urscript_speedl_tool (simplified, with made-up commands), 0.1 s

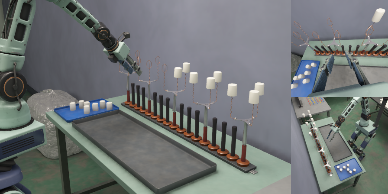R -63 408 1612, 46 73 50, 76 -2 -65, 46. Base. Camera 696, -1 32 95, 100 2 0

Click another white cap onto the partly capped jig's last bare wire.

speedl(in_tool([-0.066, -0.227, 0.069, 0.21, -0.03, -0.22]), a=5)
rq_move(171)
set_base([0.000, 0.000, 0.00])
